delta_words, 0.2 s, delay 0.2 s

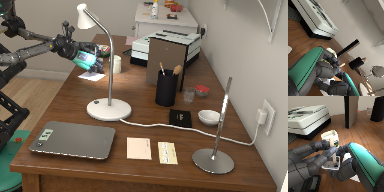R -189 510 1434, 23 71 67, 95 -2 -31, 32, tips 15 21 124, 24 67 125, 7 68 125, -10 43 56, -22 42 51. L -191 439 1434, 50 7 -86, -86 -2 -50, 0, tips 15 -42 124, 23 -54 125, 6 -54 125, -11 -43 56, -22 -42 51. Base. Camera 529, 4 41 91, 100 -9 0

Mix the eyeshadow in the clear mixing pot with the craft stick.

R right 0 close 15t501521495i499490497m499490497r500499501l500500500 L left 11 down 1 away 2 tipleft 2t501484493i499508497m499509495r500500500l500500500 B500500500
